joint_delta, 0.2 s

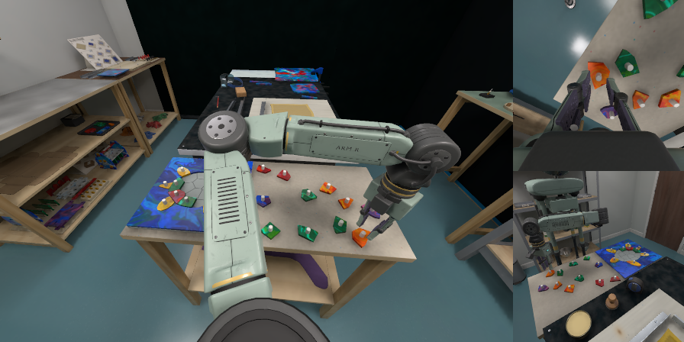R joints -22 106 79 119 -110 -91 133, 530 -265 61, 0 0 -100, 79 62 0, 27. Torso joints 618. Base. Camera 239 7 494, 74 6 -67, 9 -100 0

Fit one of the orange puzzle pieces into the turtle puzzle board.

R499485517512521510495500 B500500500
